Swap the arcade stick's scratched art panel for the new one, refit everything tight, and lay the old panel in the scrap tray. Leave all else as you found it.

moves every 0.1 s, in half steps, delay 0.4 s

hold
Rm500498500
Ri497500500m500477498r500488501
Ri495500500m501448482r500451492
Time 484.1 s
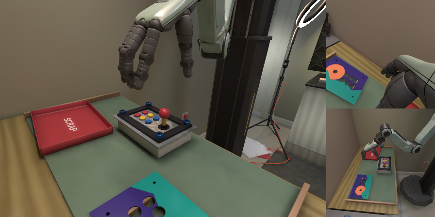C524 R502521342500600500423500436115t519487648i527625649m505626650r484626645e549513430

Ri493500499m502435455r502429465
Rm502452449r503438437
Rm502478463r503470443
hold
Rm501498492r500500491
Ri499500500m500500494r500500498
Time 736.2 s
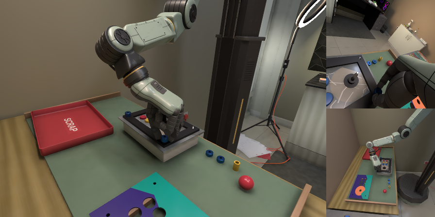C524 R504567358501600500596499472006t521538649i521573650m508553576r486551568e515486432

R502500500500524500500m500499500r500499500
R500500500500542500500t500499500i500501500
R500500502500558500500i500501500
R500500502500568500500t501498500i500503500
R500502502500574500500
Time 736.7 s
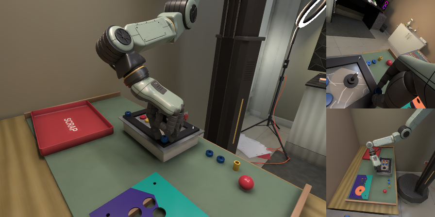C524 R504567357500600500594500465008t521537649i521575650m508553576r486551568e517489435

R502502502500576500500t501498500
R502500502500570502500t499499500m500500505r500499504
R500500500500564502500i499501500m500500507r500499506
R500502500498562502500m500500510r500498508
R500502500498560502500t499500500m500500508r500499507
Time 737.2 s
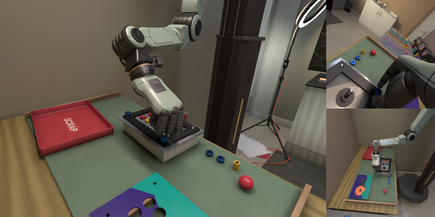C524 R504567357501600500557500418012t521534649i521577650m508553576r486550568e528502454

R500500502500556500500m499500506r500499506
R500500502500552500500
R500502500500552502500m500500502r500500502
R500502500500552502500
R500500500500552502500
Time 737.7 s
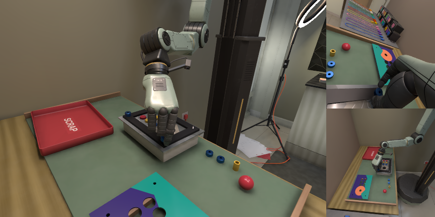C524 R504566358501600500495500400013t520533649i520579650m508552587r486548578e538507465

R500500500500552500500
R500500500500552500500
R500500500500552502500
R502500500500554502500
R502500500500558500500
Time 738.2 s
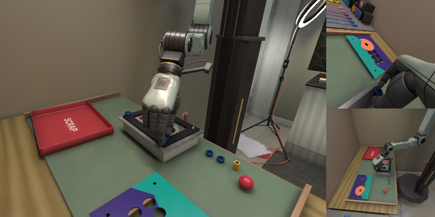C524 R504566358500600500452500412013t520533649i520579650m508552589r486548580e542508467

R500500498502560500500
R500500498502562500500
R500500498500568500500
R500500500502572500500
R500500500502574500500
